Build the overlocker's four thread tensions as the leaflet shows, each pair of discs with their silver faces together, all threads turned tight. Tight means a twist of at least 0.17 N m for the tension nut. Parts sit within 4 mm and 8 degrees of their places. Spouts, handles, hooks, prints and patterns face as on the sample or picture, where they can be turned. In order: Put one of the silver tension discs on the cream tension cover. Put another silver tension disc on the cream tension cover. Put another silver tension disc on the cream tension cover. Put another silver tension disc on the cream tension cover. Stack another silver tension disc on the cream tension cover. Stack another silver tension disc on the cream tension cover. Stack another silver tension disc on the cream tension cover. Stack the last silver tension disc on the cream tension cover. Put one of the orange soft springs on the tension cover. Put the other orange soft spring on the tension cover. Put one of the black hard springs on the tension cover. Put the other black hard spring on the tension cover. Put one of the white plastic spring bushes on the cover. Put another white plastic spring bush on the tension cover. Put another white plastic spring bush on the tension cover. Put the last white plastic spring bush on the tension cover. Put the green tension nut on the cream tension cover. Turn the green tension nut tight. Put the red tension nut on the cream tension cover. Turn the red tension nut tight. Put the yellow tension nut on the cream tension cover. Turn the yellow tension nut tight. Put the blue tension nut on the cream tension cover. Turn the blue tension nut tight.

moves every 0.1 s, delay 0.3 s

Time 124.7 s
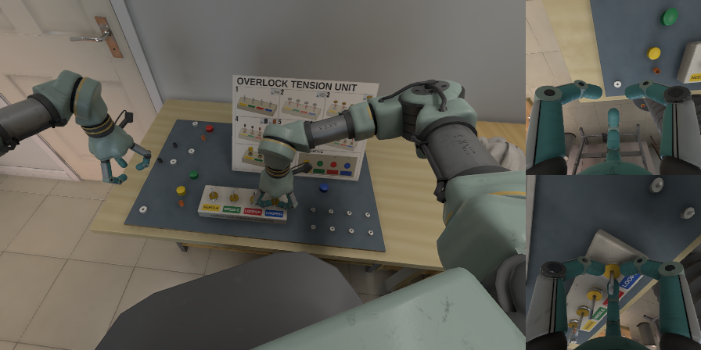C552 R511652343500600500489500401028t500477633i519510633m482510633e576567336 L411629353500600500595500532036t500526633i523487633m477487633e392556286 E482551

R500494499 L504500498i499501499m501501499
R500488499 L510502496t500493497i491505495m509505495
R500477499 L522506493500499500500t500496500i496502500m504502500
R501468499e501478503 L534510490t500495498i493504497m507504497
R508460498 L546517487500498500500t500489494i486508491m514508491
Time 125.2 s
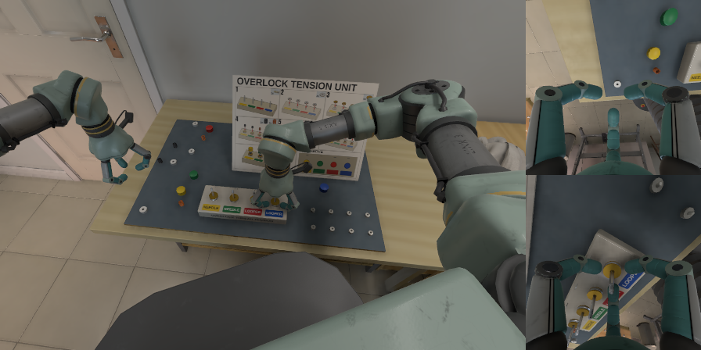C552 R511651343500600500489500401036t500474632i523513633m477513633e576567336 L412629353500600500595500532033t500524633i522488632m478488632e392556286 E482551

R520456497 L553522485500498500500t500500499i498501499m502501499
R537460495 L551529485500498500500t500504503i505497504m495497504
R551469494 L545533487500498500500m491495507
R561481493 L532532490
R565490492 L518525494
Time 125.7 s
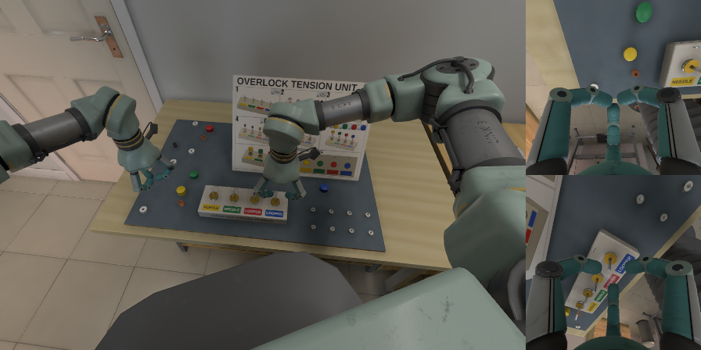C552 R515636342500600500489500401036t500474632i523513633m477513633e580557336 L429636348500600500594500534011t500516629i510494627m490494627e395560287 E482551

R567495492 L507515497i501499501
R567497492 L501507498
R564498492
R560498492
R549499493 L499499499
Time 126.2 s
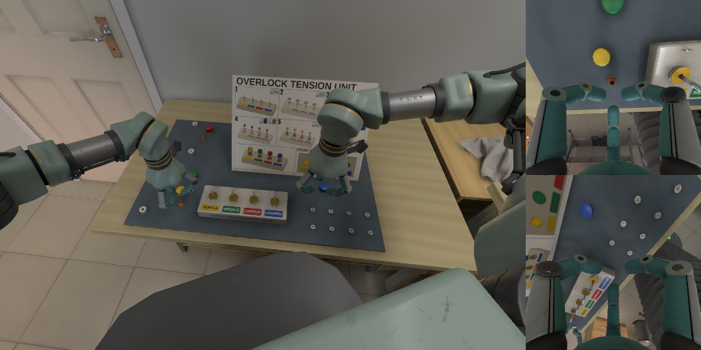C552 R545629340500600500489500401036t500474632i523513633m477513633e610551320 L440648346500600500594500535025t500521633i518490632m482490633e400569290 E482551

R535499495
R519499497
hold
hold
hold
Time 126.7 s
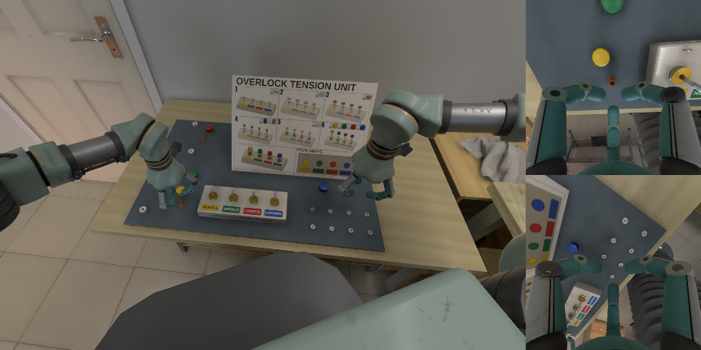C552 R565629338500600500489500401036t500474632i523513633m477513633e624551305 L439648346500600500594500535025t500521633i518490633m482490633e400570290 E482551

hold
R500498498
hold
hold
L498499499
hold
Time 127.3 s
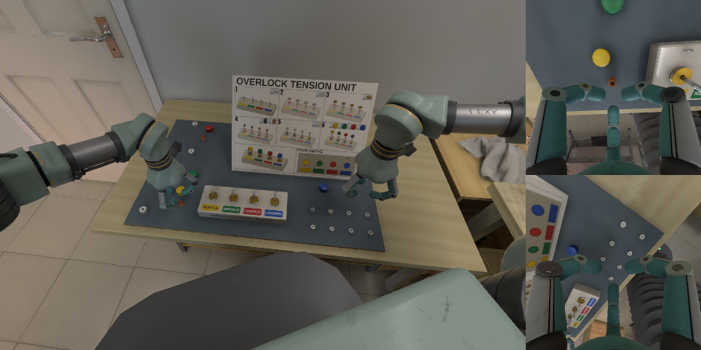C552 R565629337500600500489500401036t500474632i523513633m477513633e625551304 L440648346500600500594500535025t500521633i518490633m482490633e400570290 E482551

hold
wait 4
L499502499
L499507499
L499515499
L499522500
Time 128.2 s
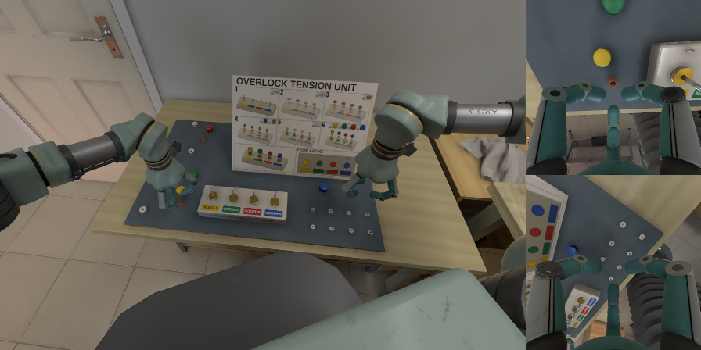C552 R565629337500600500489500401036t500474632i523513633m477513633e625551304 L439648346500600500594500535025t500521633i518490633m482490633e400570290 E482551

L499524500
L500522499t500495500i496502500m504502500
L500515499i496503500
L500509498t500495500i496503500m505503500
L499504499t500496500i496503500m505503500
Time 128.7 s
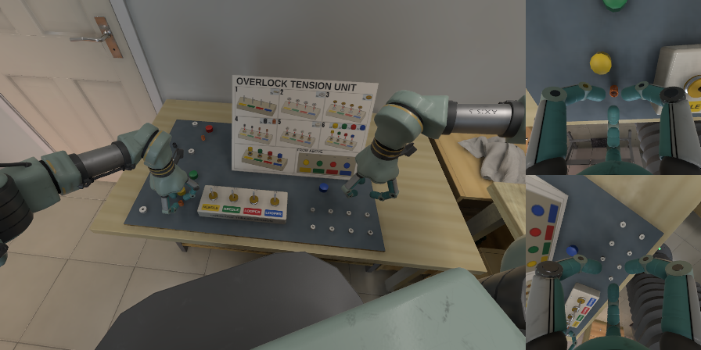C552 R565629337500600500489500401036t500474632i523513633m477513633e625551304 L439658346500600500594500535024t500520633i517490633m483490633e403575290 E482551

Lt500496500i495503500m505503500
Lt500496500m505503500
Lt500500499i499500499m501501499
Lt500499498i497502497m503502497
Lt500497497i494503495m506503495
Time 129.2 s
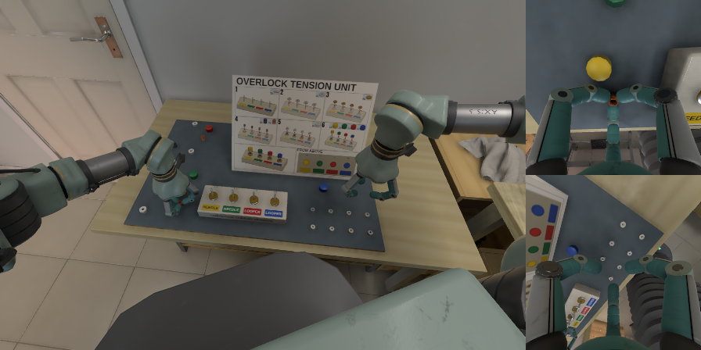C552 R565629337500600500489500401036t500474632i523513633m477513633e625551304 L439660346500600500594500535010t500514633i512493633m489494633e404577290 E482551

Lt500495497i493504495m507504495
hold
hold
L500495498
L500490498
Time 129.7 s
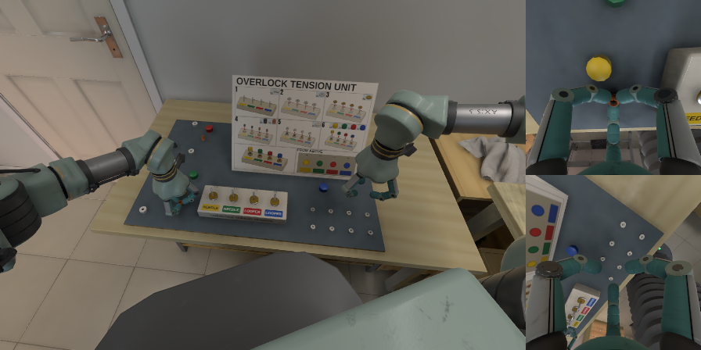C552 R565629337500600500489500401036t500474632i523513633m477513633e625551304 L439661346500600500594500535008t500513632i511494632m490494632e404577290 E482551

L501481499500499500500
L503472499
L512462498
L522455497500499500500
L536456497
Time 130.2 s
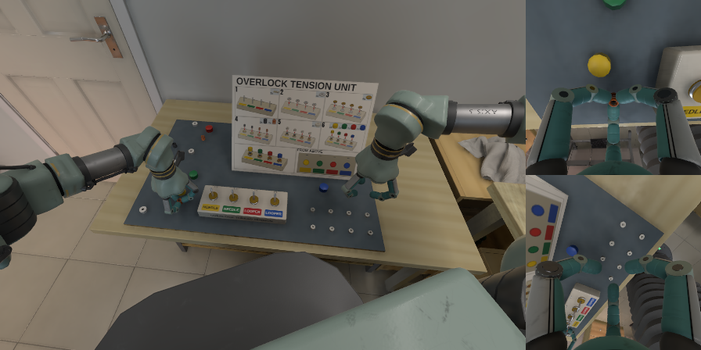C552 R565629337500600500489500401036t500474632i523513633m477513633e625551304 L439657346500600500593500536008t500513632i511494632m490494632e403575290 E482551

L547463496500499500500e521484515
L555474496e530493517
Re498498504 L559483496500499500500
L561490496
L562494495500499500500
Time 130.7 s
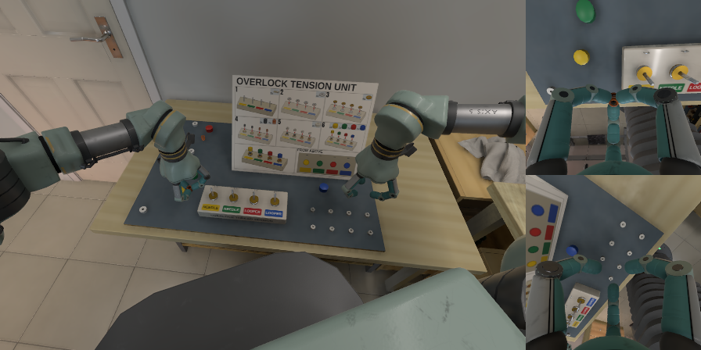C552 R565629337500600500489500401036t500474632i523513633m477513633e625551304 L453640346500600500593500537008t500513632i511494632m490494632e405565294 E482551

L562497495500499499500
L562499495500498499500
L562500495
L561501495
L557502495501499500500
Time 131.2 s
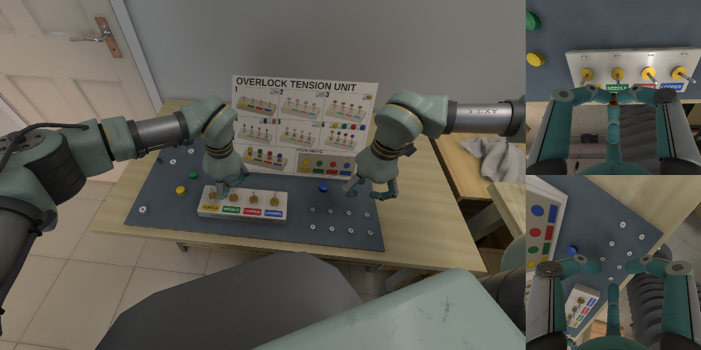C552 R565629337500600500489500401036t500474632i523513633m477513633e624550304 L483636344500600500592500539008t500513632i511494632m490494632e427565303 E482551

L550503496
L537504496
L523505497
L511503498
hold
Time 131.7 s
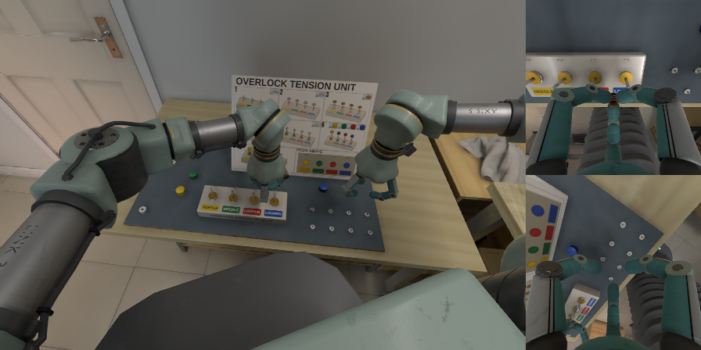C552 R565629337500600500489500401036t500474632i523513633m477513633e624550305 L507638343500600500592500540008t500513632i511494632m490494632e448567305 E482551

hold
hold
hold
hold
hold
hold
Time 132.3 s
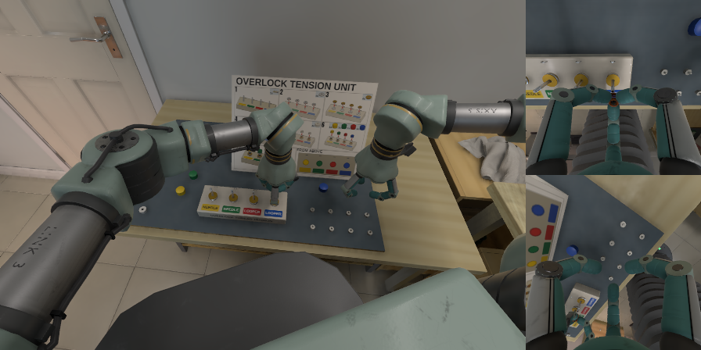C552 R565629337500600500489500401036t500474632i523513633m477513633e624550305 L510639343500600501592500540008t500513632i511494632m490494632e451568305 E482551

hold
R498498499
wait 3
L498500499
L498501500
L498503500i494503497m507504495
L499503500
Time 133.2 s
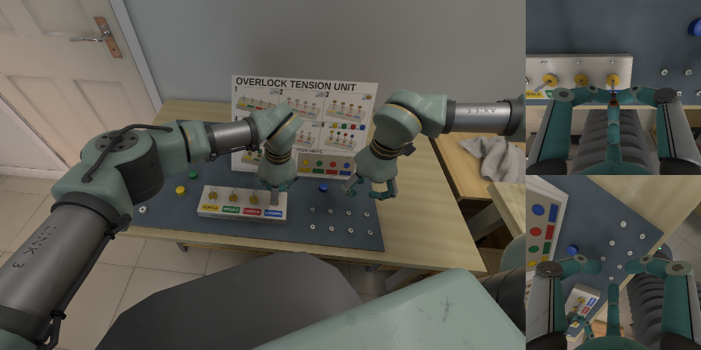C552 R565629337500600500489500401036t500474632i523513633m477513633e624550305 L510639343500600501592500540008t500513632i511494632m490494632e451568305 E482551

L499504499
L500505498500500500500
L500508498
L500510498
L499516499
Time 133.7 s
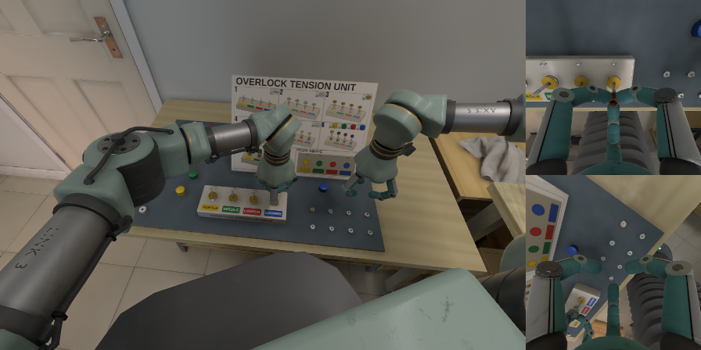C552 R565629337500600500489500401036t500474632i523513633m477513633e624550305 L510641343500600500592500540008t500513632i511494632m490494632e451569304 E482551

L499519498t500497498i496502497m505503496e506518495
L499518498t500499500i498501499m502501499
L499513498t500501500i501500500m499500500
Lt500502500i502499500m498499500
L500501499500500500500t500503500i503498500m497498500
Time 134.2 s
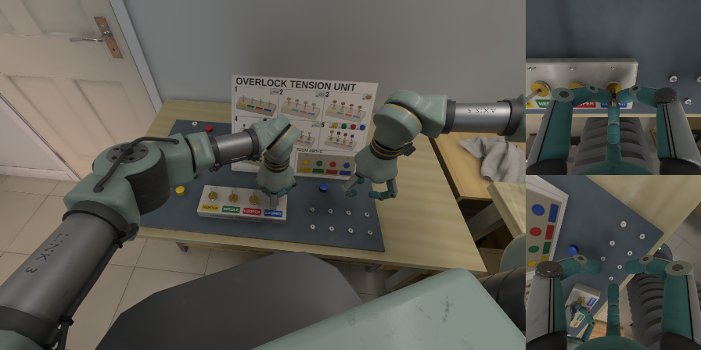C552 R565629337500600500489500401036t500474632i523513633m477513633e624550305 L510648343500600500592500540009t500513632i511494632m490494632e453573303 E482551

Lt500504500i504498500m497498500
Lt500506500i505496500m494496500
Lt500504500i504497500
hold
L499496498
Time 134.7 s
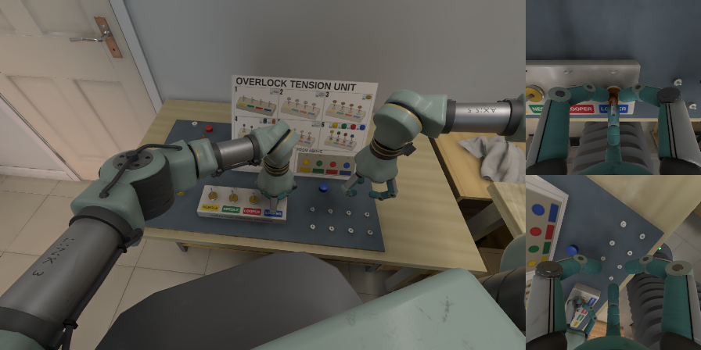C552 R565629337500600500489500401036t500474632i523513633m477513633e624550305 L510650343500600500592500540019t500518632i515492632m485492632e454576303 E482551

L499490498
L499480499
L499469499
L492462498
L479458498
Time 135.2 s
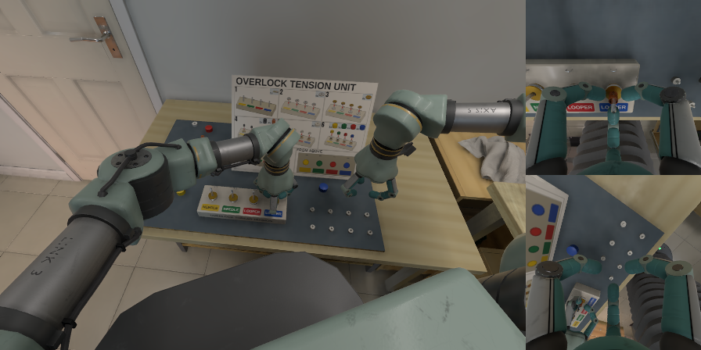C552 R565629337500600500489500401036t500474632i523513633m477513633e624550305 L510648343500600500592500540025t500521632i518490633m482490632e453574303 E482551

L463461499500501500500
L448470499
L439480499500502500500
L434488499
L434493499499502500500e447496488
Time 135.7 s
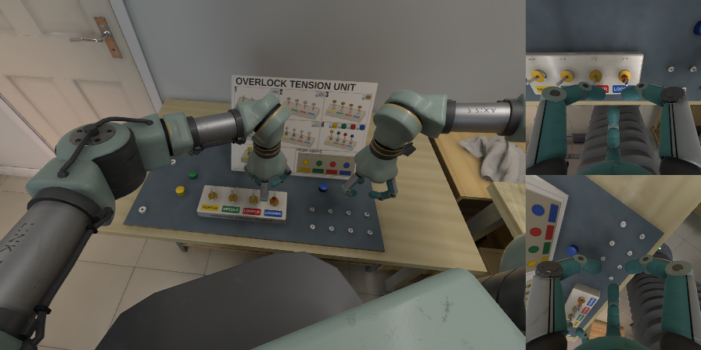C552 R564629337500600500489500401036t500474632i523513633m477513633e623550305 L501633343500600501592500540025t500521632i518490633m482490632e444565305 E482551

R500499498 L433496498499502500500
L433498498
L433499499500502500500
L433499499
L433499499500502500500
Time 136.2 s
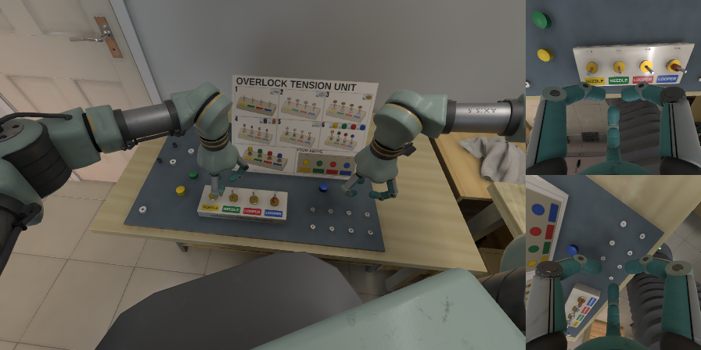C552 R565629337500600500489500401036t500474632i523513633m477513633e624550305 L473629343500600500593500537025t500521632i518490633m482490632e420560301 E482551

L433499499
L433499499500502501500
L433499499500502501500
L433498499
L435498499500502500500
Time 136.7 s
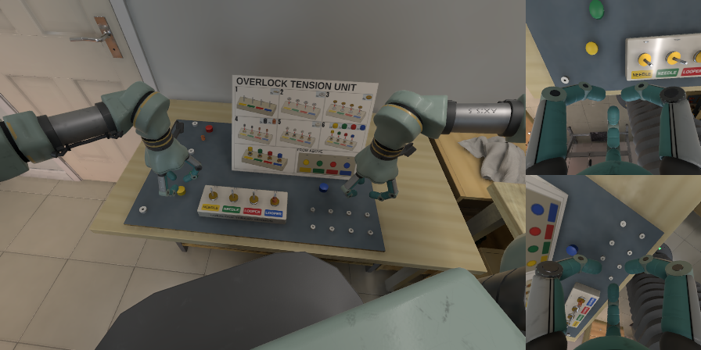C552 R565629337500600500489500401036t500474632i523513633m477513633e624550305 L444629344501600500594499535025t500521632i518490633m482490632e399558292 E482551

L439499499e479501481
L449499499
L462499498500501500500
L477499499
L489499499
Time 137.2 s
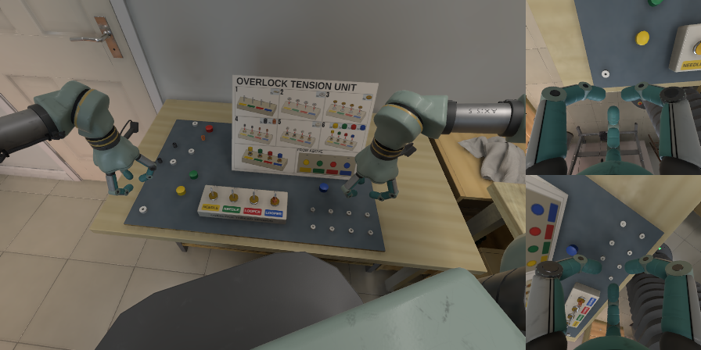C552 R565629337500600500489500401036t500474632i523513633m477513633e625550305 L415629344500600500595500532025t500521632i518490633m482490632e386556282 E482551

hold
hold
hold
B502501497
B509503487
B519505471
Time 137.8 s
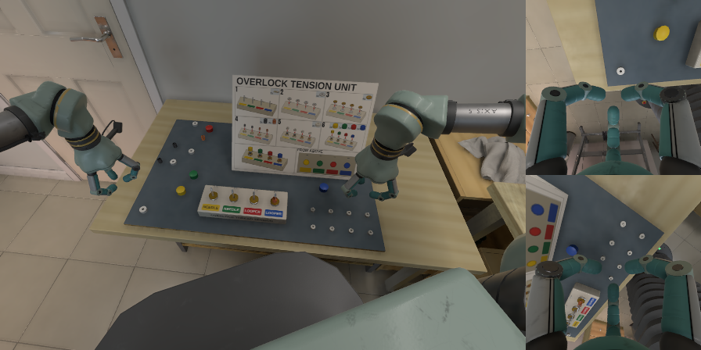C552 R565629337500600500489500401036t500474632i523513633m477513633e625550305 L407629344500600500595500531025t500521632i518490633m482490632e383556278 E482551

B529507455
B538509443
B544511434
B547512429
B547511428
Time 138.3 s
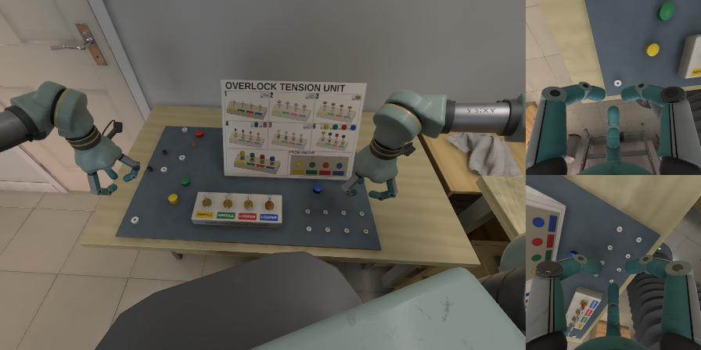C552 R565629339500600500489500401036t500474632i523513633m477513633e624551306 L407629345500600500595500531025t500521632i518490633m482490632e383556285 E482551

B544510432
B539509440
B532508452
L501497497 B522506466
B511503482
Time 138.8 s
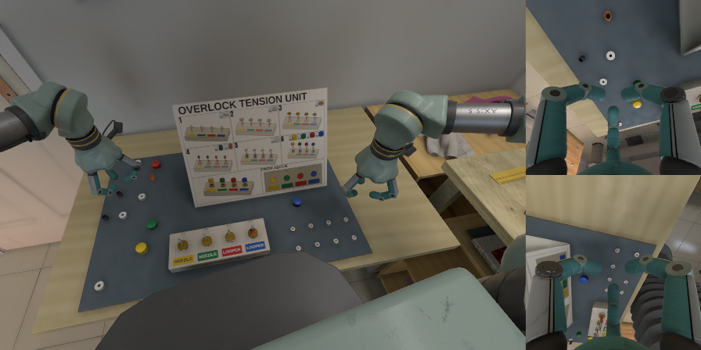C552 R565629337500600500489500401036t500474632i523513633m477513633e626550303 L408629344500600500595500531025t500521632i518490633m482490632e384556282 E482551

hold
hold
hold
hold
hold
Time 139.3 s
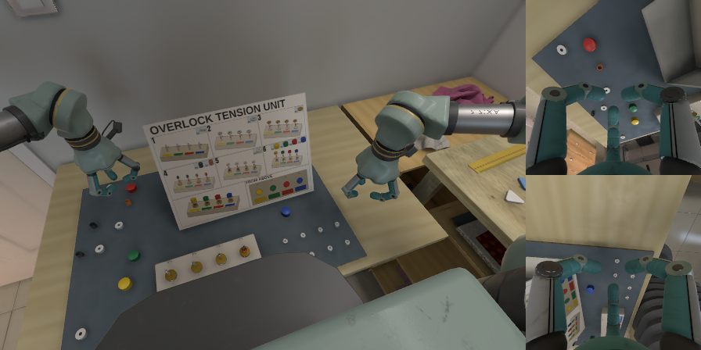C552 R565629336500600500489500401036t500474632i523513633m477513633e625550303 L408629343500600500595500531025t500521632i518490633m482490632e383556277 E482551

hold
hold
hold
L499499498
L497503500500501500500
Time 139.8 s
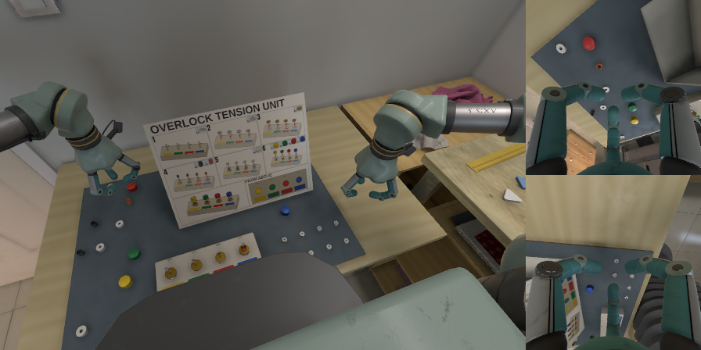C552 R565629337500600500489500401036t500474632i523513633m477513633e625550304 L407629344500600500595500531025t500521632i518490633m482490632e383556278 E482551

L493509502500502500500
L486519505500504500500
L481529507500506500500
L481537506501508500500
L485539505501508500500
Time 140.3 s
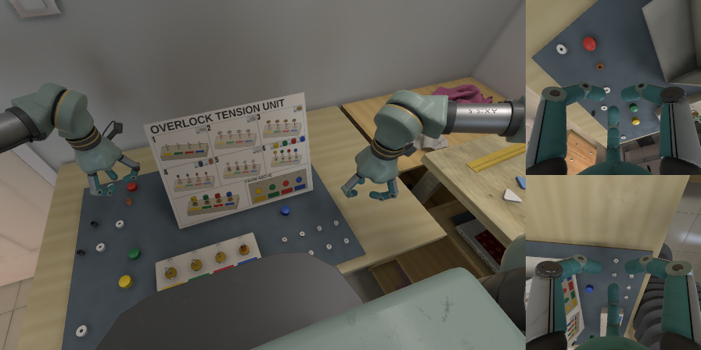C552 R565629337500600500489500401036t500474632i523513633m477513633e624550305 L406631345500600500595500530025t500521632i518490633m482490632e384558279 E482551

L491532502501506500500
L495522501500504500500
L498511499
hold
hold
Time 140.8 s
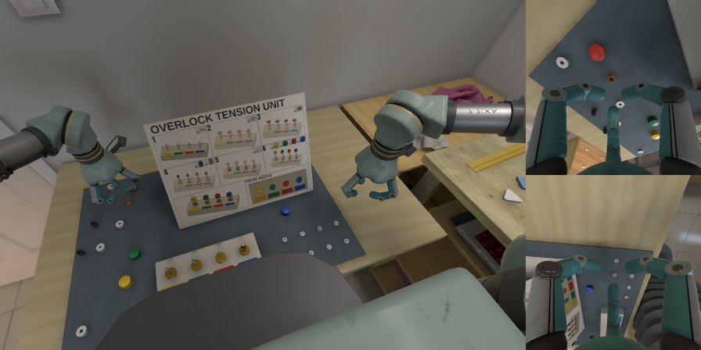C552 R565629337500600500489500401036t500474632i523513633m477513633e625550305 L400646347500600500598500521025t500521632i518490633m482490632e387566280 E482551

hold
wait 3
L500502499501500500500
L500507500
L499515500
L499521501
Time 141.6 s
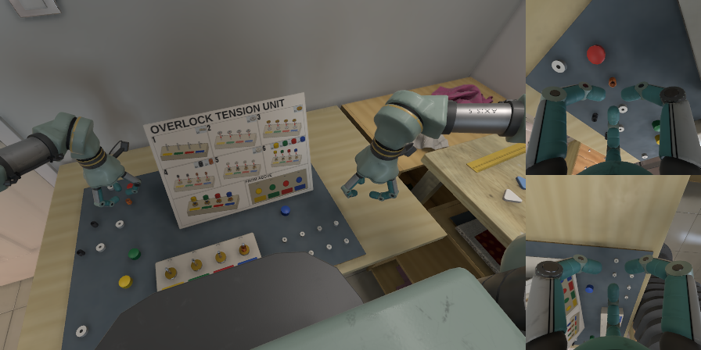C552 R565629337500600500489500401036t500474632i523513633m477513633e625550305 L399649347500600500598500519025t500521632i518490633m482490632e388568281 E482551

L499523500
L500521500t500495500i496502500m503502500
L500515498m504502500
L499510498t500495500i496502500m504502500
Lt500496500i496503500m504502500
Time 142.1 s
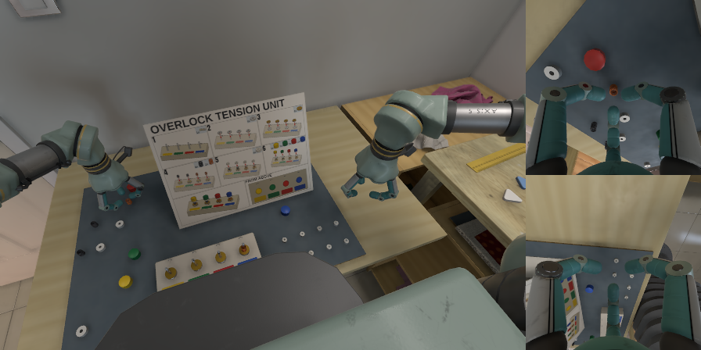C552 R565629337500600500489500401036t500474632i523513633m477513633e625550305 L399657348500600500598500519025t500520632i518490633m482490632e391573282 E482551

Lt500497500i496503500m504502500
Lt500497500i496503500m504502500
Lt500496500i495502500m504503500
Lt500500499i498501499m501501499
Lt500498498i496502496m504502497
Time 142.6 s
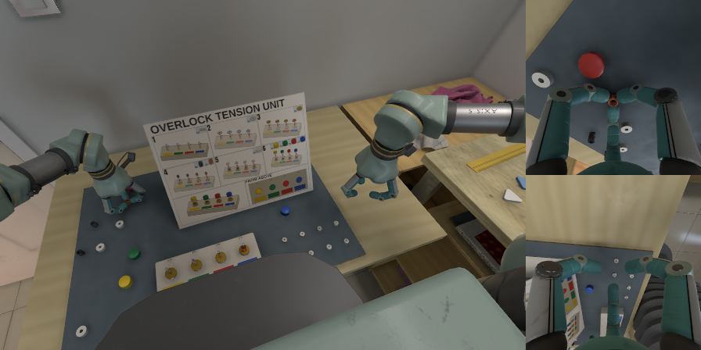C552 R565629337500600500489500401036t500474632i523513633m477513633e625550305 L399660348500600500598500519012t500514632i512493633m487492633e392575282 E482551

Lt500496496i493504493m507504494
Li493504495
Li494503496
Lm506503496
hold
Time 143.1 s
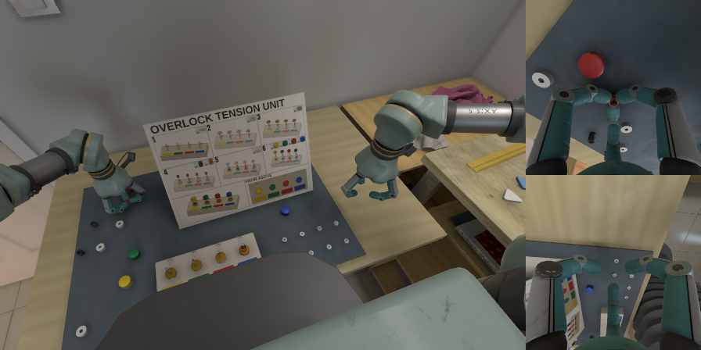C552 R565629337500600500489500401036t500474632i523513633m477513633e625550305 L399660348500600500598500519008t500513632i510494632m489494632e392575282 E482551

hold
L500495499
L500490498
L500480498500501500500
L500470497500502500500
L500455495500503500500
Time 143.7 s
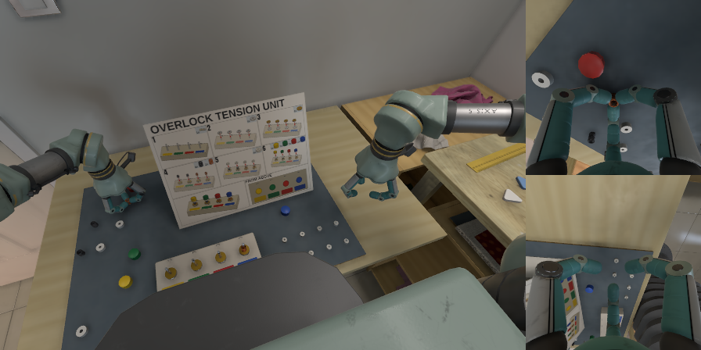C552 R565629337500600500489500401036t500474632i523513633m477513633e625550305 L399660348500600500598500519008t500512631i510494632m489494632e392574282 E482551

L501447489500505500500
L505450477500506500500i495504496
L513462464500507500500
L527479457499507500500
L541490458499507500500
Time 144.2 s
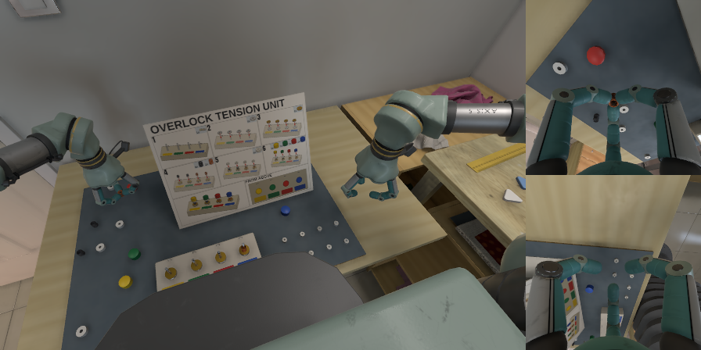C552 R565629337500600500489500401036t500474632i523513633m477513633e625550305 L399644346500600501599500514008t500512631i510494632m489494632e384562278 E482551

L552497463499506499500
L556499468500506499500
L558499470500506499500e508509508
L559499471500507500500e513508514
L560499472500507500500
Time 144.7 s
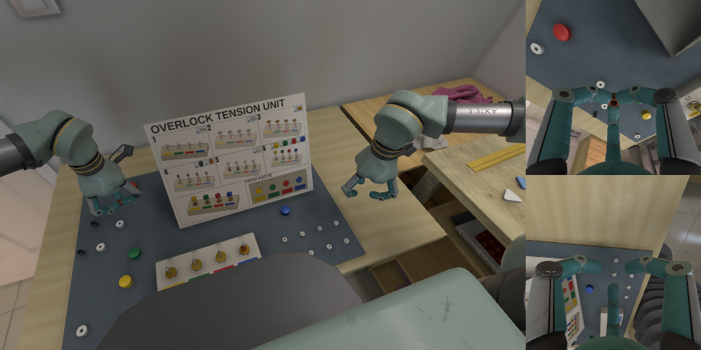C552 R565629337500600500489500401036t500474632i523513633m477513633e625550305 L412636331500600500600500505008t500512631i510495632m489494632e378558272 E482551

L560499472500507500500
L560499472499507499500
L559499473499507499500
L559500473500507500500
L558501473500506500500
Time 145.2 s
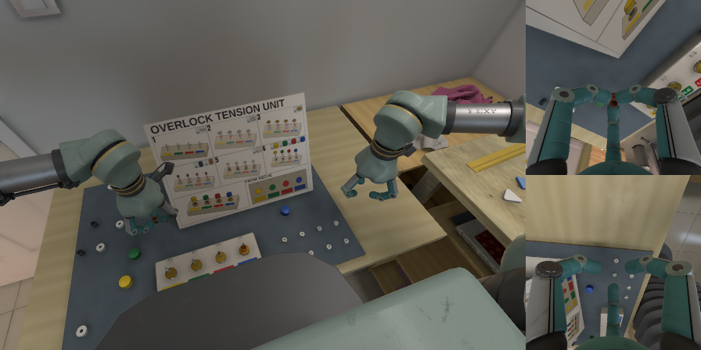C552 R565629337500600500489500401036t500474632i523513633m477513633e624550305 L438636319500600501600501495008t500512631i510495632m489494632e383561278 E482551

L555502474500506500500
L549503477500505499500
L536505483500504499500
L523506488500503499500
L511504494
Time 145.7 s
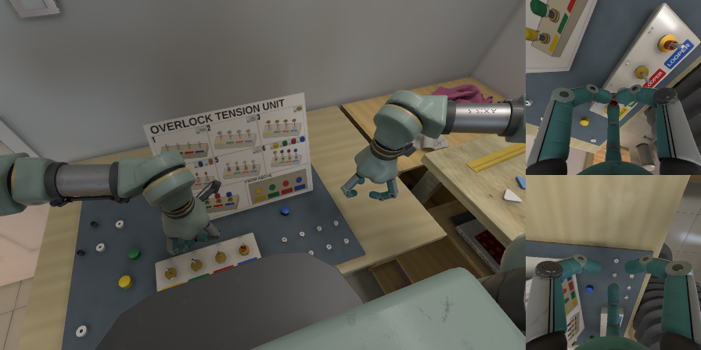C552 R565629337500600500489500401036t500474632i523513633m477513633e624550305 L464637307500600500599500485008t500512631i510495632m489494632e398564290 E482551

hold
hold
hold
hold
hold
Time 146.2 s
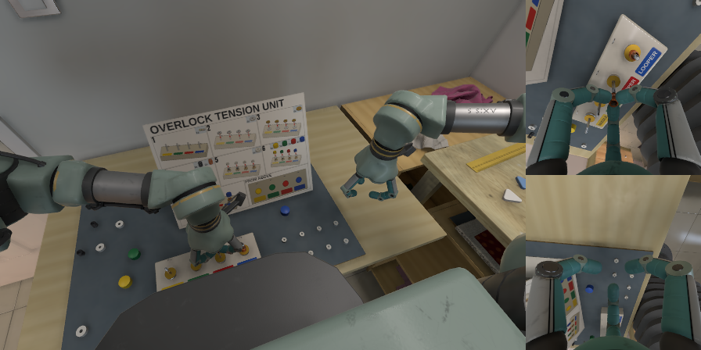C552 R565629337500600500489500401036t500474632i523513633m477513633e624550305 L475639303500600500598500480008t500512631i510495632m489494632e406568294 E482551

hold
L499500498
L499501498
L500503498
L500504499
L500505499i495504496m505504496
L499505499
L499507499
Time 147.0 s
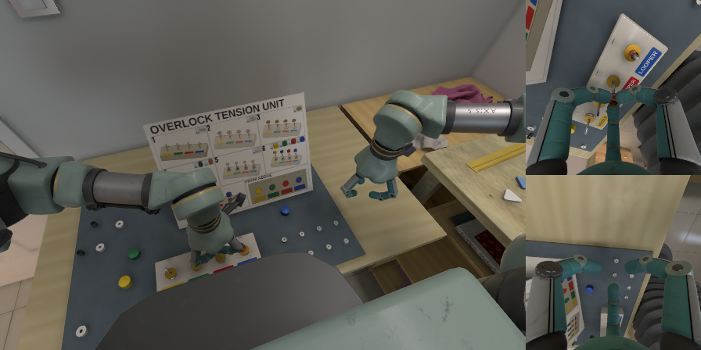C552 R565629337500600500489500401036t500474632i523513633m477513633e624550305 L475640303500600500598500480008t500512631i510495632m489494632e406568294 E482551

L499510499
L499516499
L500520498t500497498i496503497m504503497
L500518498t500499499i499501499m501501499
L500513499t500501500i501500500m499500500
